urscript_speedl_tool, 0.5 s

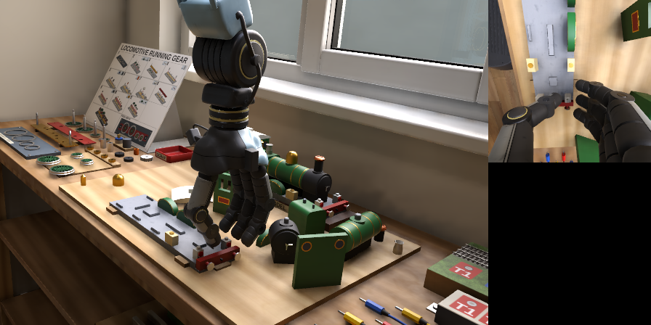R -5 341 704, 4 100 2, 78 -4 62, 25, tips 0 -27 176, 30 19 177, 0 22 179, -30 19 177. Camera 397, 2 30 95, 100 -7 0

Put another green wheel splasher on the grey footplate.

speedl(in_tool([0.090, 0.121, -0.147, -0.01, 0.01, 1.28]), a=5)
rq_move(161)
set_thumb([0.000, -0.022, -0.001])
set_index([0.000, 0.033, 0.000])
set_middle([0.000, 0.029, 0.000])
set_ring([0.000, 0.033, 0.000])
